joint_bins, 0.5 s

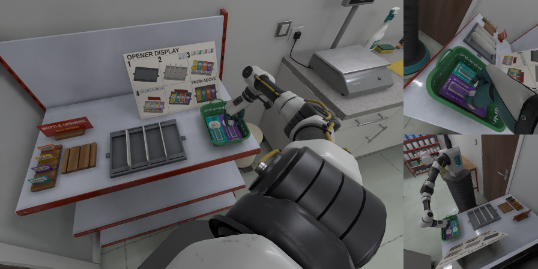R joints 8 61 61 97 -81 -88, 342 -573 901, 0 0 -100, 53 85 0, 12, tips 15 28 125, 15 66 125, 6 44 75, -10 40 67, -21 39 60. Torso joints 446. Base. Head -46 51. Camera 43 -62 1542, 43 -45 -78, -72 -69 0

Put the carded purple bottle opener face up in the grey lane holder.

131 121 120 122 129 122 32 128 128 128 128 128 128 128 128 128 128 128 128 128 128 128 128 128 128 128 128 128
